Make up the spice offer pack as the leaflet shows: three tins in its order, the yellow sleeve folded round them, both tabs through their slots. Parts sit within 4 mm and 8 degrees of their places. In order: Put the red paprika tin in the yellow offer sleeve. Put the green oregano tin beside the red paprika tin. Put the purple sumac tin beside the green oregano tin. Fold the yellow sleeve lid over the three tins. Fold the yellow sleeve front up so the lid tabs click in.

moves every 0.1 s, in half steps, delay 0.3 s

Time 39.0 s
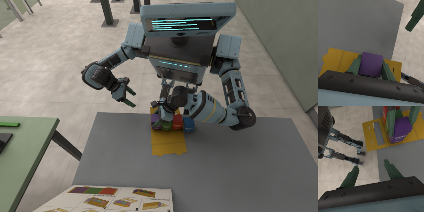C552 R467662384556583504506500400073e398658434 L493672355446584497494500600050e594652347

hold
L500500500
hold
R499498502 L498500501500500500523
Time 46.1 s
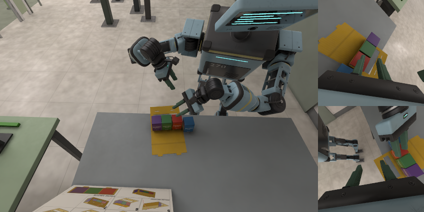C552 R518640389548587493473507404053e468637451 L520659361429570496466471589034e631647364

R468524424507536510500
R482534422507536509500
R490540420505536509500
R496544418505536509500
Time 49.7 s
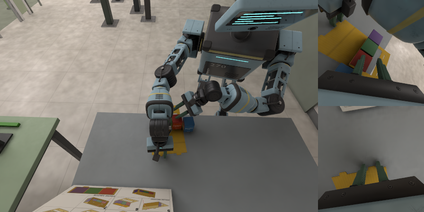C552 R501685315500599484400499493023e510635400 L520664361429571494465472590034e632650364

R498494501493500498500
R498482501483500499500
R499468502474500497500
R498460507468500496500
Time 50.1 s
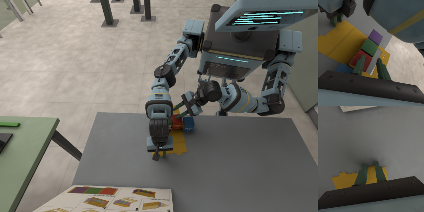C552 R501685315501598483400500493023e509636401 L520664361429570494465472590034e632650364

R499458511464500498500
R497458513463500496500
R499456517463498496500
R499456519463498496500
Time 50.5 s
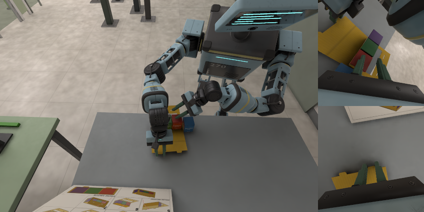C552 R500678316501593463400499494023e495639410 L520664361429571494465472590034e632650364

R500460521463498496500
R498462523464500498500
R499464527464500498500
R500464529464498498500
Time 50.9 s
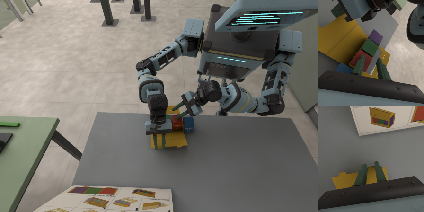C552 R500669319503578438400499494023e483643424 L520664361429571494465472590034e632650364

R498468532464498498500
R499474527470498496500
R500486516485498498500
R502496506498498499510
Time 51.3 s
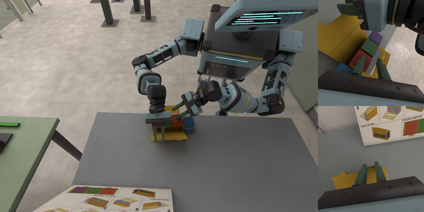C552 R500661324504558418400499494023e475648439 L520664361429571494465472590034e632650364

hold
hold
hold
R497500505 L499504498
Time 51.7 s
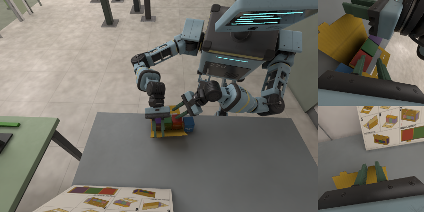C552 R500658327506548413400500493031e472649446 L520664361429571494465472590033e632650364

R499500517 L501498498
R501498535500496500500e486486533 L507492496
R508494552500488500497 L523486492
R514494558502480501500 L542486486
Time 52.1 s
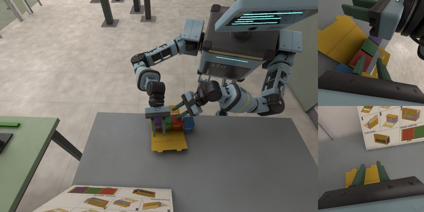C552 R500658329506549413400500493033e472649447 L520664361430571494465472590034e632650364

R522500556504472501497 L563492472498500501500
R527500551504466501492 L568502454495502504500
R527500551502464501500 L552514434487504506500
R527500551502464501496 L534528420479506508500
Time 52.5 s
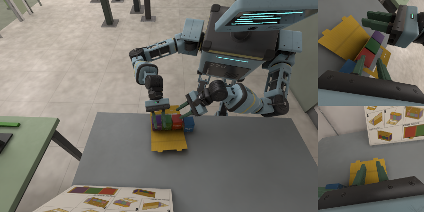C552 R502657339515550414402499483026e468646456 L526661359430571494465472589034e636649362

R527502551502466501500 L521534411476508511500
R528504548502468501500 L517536406474508511500
R533510543502476499500 L515536404472506512500
R531514535502486499500 L512538409474506511500
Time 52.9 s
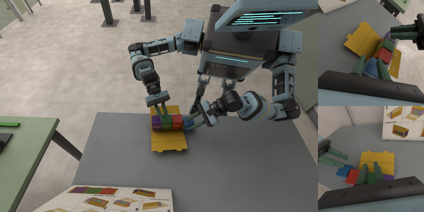C552 R507657351536552422409499458018e466642465 L537665344426566489469481593034e649653359

R525514524 L509544421480504510500
R516512512 L506546438488502508500
R508506506 L500542463495502504500
R502502501 L497530482
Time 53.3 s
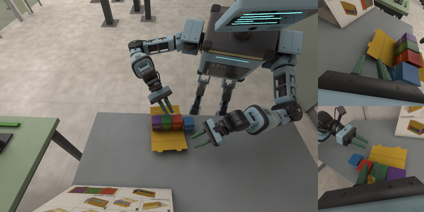C552 R514660359546553429417499445018e466641471 L540673324420557481475497597034e655658359

hold
R500500500500498500500 L498504501
R500500500
hold
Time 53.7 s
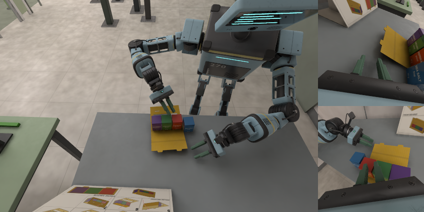C552 R515661360547553429417499445018e466641472 L540681317419555480476501597034e654661360

R499502498 L498502501
R499508498 L492504500
R501514498 L483508499
R501520496500502500500 L475506499
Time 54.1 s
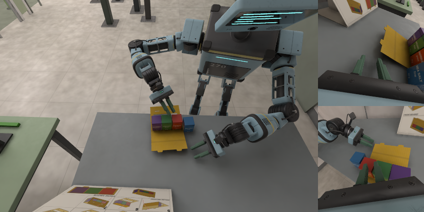C552 R515661360547553429417499444018e466641472 L540681317419554480476501597034e654661360

R501520496 L473504499
R499516498 L475502499
R499508498 L483494499
R500508500502500499500 L494478502504500499500
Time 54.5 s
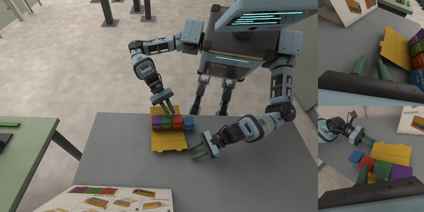C552 R516664359547553429417499445018e466642471 L536682317419554480476501597034e651661361

L498458509510498497500
L500442516519496493500
L500436529522496490500
L497438540522496490500
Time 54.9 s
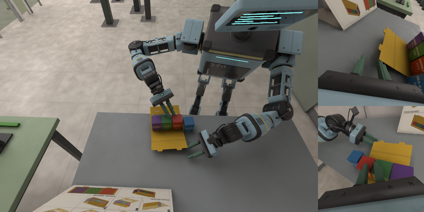C552 R516665359547552429417499445018e466643471 L533679317419555481476499597034e647659361

L495444549523496492500
L493450558522494490500
L490460563522492488500
L482472561520494488500
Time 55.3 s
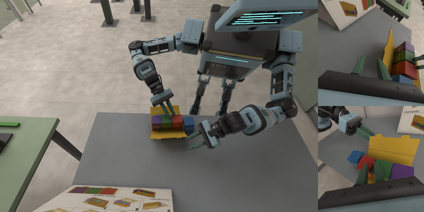C552 R516665359547552429417499445018e466643471 L533666324423563487472485595034e645651359

L473482553514496492500
L469490546507498496500
L470494540
L474500532
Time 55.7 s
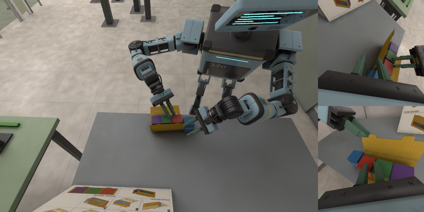C552 R516665359547552429417499445018e466643471 L530658336429570494466474590034e641645359

L479504529
L485508529
L491512527
L494518524
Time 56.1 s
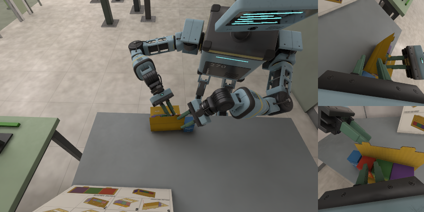C552 R516665359547552429417499445018e466643471 L524657344430571495465473590034e635643361

R498506501 L495518520
R497500503
R497496511 L497506503
R497494534
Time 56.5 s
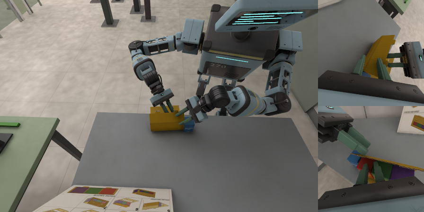C552 R516665359547552429417499445018e466643471 L523660350430571495466472590034e634644361

R496508547
R493538535
R492552515 L500508500
R496540499 L499516504
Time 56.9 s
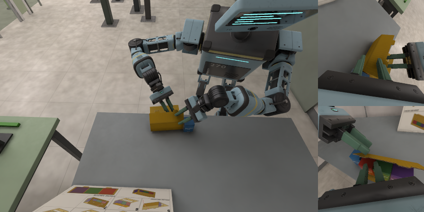C552 R515664364547553429417500445018e466641475 L522660351429571495466472590034e634645362

R498536492 L500526506
L499528504
L499524504
L499514504
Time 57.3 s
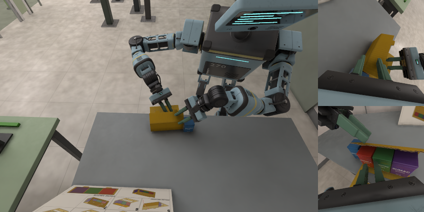C552 R514673367547553429417499445017e466640480 L522662352429570495466472590034e635646362

L497508503
L497506503
L497508503
L496508501
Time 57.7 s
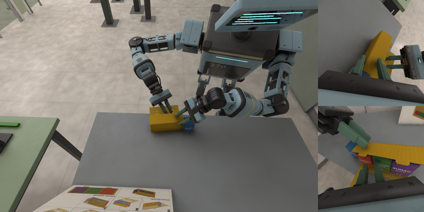C552 R514674366547553429417500445018e466641479 L522665353429570495466472590034e635648362

L498508501
hold
hold
R499500511
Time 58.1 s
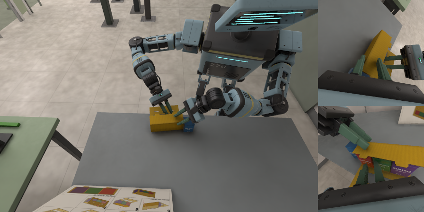C552 R514673366547553429417500445018e466641479 L522666353429571495466472590034e634649362

R497500526500500500496
R492502552498500499500
R487504574495498497495
R488510584495498497496
R490514584497498497500e518436572
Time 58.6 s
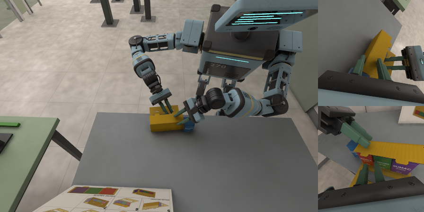C552 R514673369547553429417500445018e466639481 L522666353429570495466472590034e635649362

R488522578496498495497e522458564
R489532572495498495500
R494548554495498497497
R499560527
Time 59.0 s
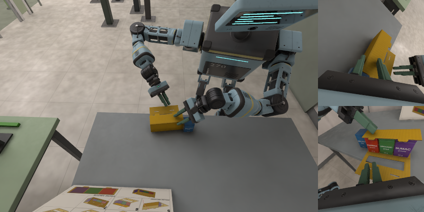C552 R511675386548550428417500444009e468625497 L522666353429570495466472590034e635649362

R500558508
R500546500
R499528498
hold
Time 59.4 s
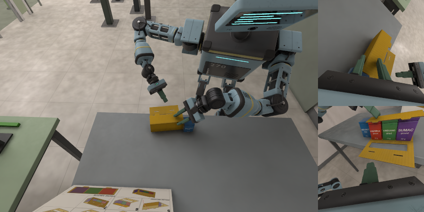C552 R510685398550547427418500443000e471624505 L522666353429570495466472590034e634649362

hold
R499500498
R500500485
R502498470
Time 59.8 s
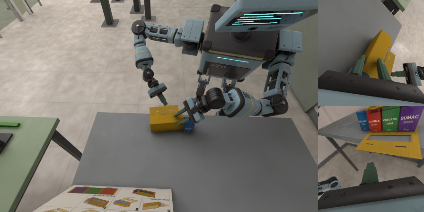C552 R510691398550547427418500443000e470627503 L522666353429570495466472590034e634649362

R506494455501500502500
R506488446
R503472458
R501452475
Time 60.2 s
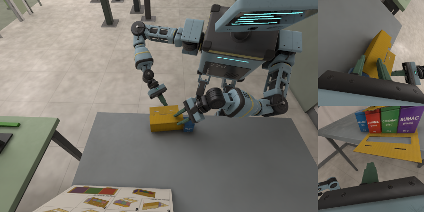C552 R510691395551547427418500443000e469628501 L522666353429570495466472590034e634649362

R503434481
R504428476
R506432461500498500500
R506440448
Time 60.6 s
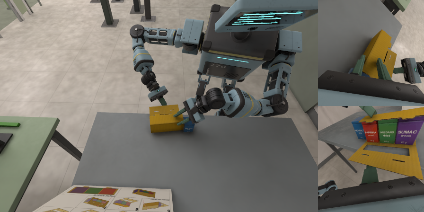C552 R511685386550547427418499443000e468630495 L522666353429570495466472590034e635649362

R505458443
R505474445
R504488455
R502496468
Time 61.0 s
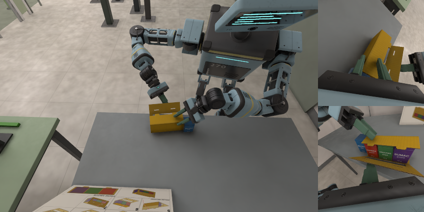C552 R512671378550548428418499442000e467631492 L522666353429570495466472590034e635649362

R502500479
R501502483
R501502487
R500502492
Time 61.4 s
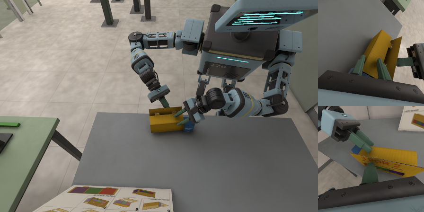C552 R513667369550547428418499442000e466635482 L522666353429570494466472590034e635649362

hold
hold
R498502509
R498502521
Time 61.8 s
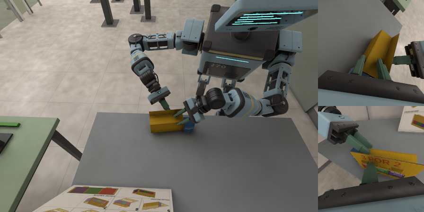C552 R513667366550547428418499442000e465637480 L522666353429570494466473590034e635649362

R497500528
R497500526
R498500515
hold
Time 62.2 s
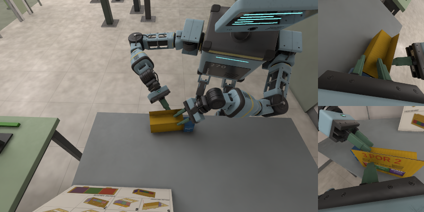C552 R513668369550547428418499442000e466636482 L522666353429570495466472590034e635649362

hold
hold
R497494503500500500511 L502492499
R494486508500500500539 L503478497502500499503
R491472513 L512452499500500500500
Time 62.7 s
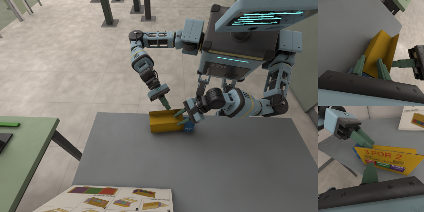C552 R513667372550547428418499442000e466634486 L522666353429570495466472590034e635649362

R490462517500500500540 L525436501500500500525
R487456520500500500540 L532432504
R485454521500500500540 L535440505500500500540
R485456521500500500540 L536444502499500498533
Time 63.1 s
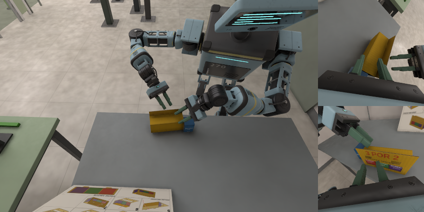C552 R511663374550547428418499443036e466632488 L523659353429571495466472590044e635646362

R489460520500500500538 L536450502499500498535
R492470515 L529460500
R494480508 L521472502
L510486499
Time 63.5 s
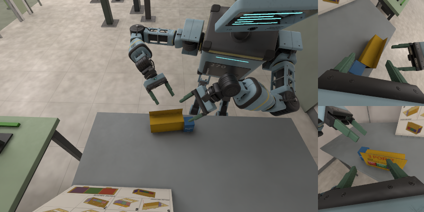C552 R508653378550547427418499443094e467628493 L531646354430571495465472590097e639640359

R498498501 L502496499
hold
hold
hold
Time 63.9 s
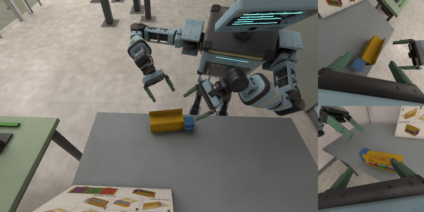C552 R507650380550547427418499443110e468626496 L535641354430571495465472590110e643637357

hold
hold
hold
hold
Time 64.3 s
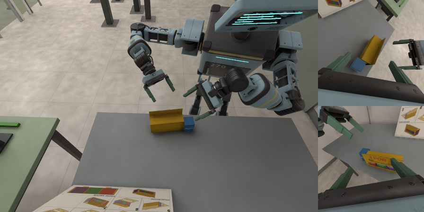C552 R507650380550547427418499443110e468626496 L535641354430571495465472590110e642637357

hold
hold
hold
hold
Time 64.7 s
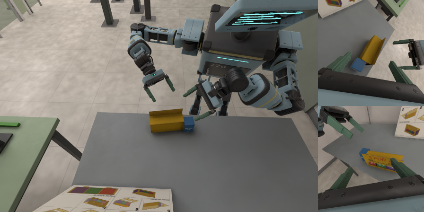C552 R507650380550547427418499443110e468626496 L535641354430571495465472590110e642637357

done
